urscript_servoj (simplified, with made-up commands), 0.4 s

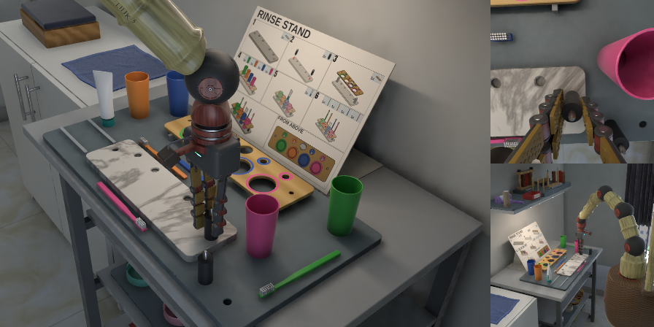R joints 61 35 26 75 0 44 -40, 360 -580 899, 0 0 -100, -35 -94 0, 24. Torso joints 258. Base. Camera -259 -968 1519, 73 39 -56, 49 -87 5
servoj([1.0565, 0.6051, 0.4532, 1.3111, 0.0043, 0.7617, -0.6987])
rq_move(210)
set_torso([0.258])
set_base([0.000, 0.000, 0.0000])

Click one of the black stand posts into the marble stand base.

servoj([1.0563, 0.6008, 0.4528, 1.3136, 0.0034, 0.7643, -0.6979])
rq_move(174)
set_base([0.000, 0.000, 0.0002])
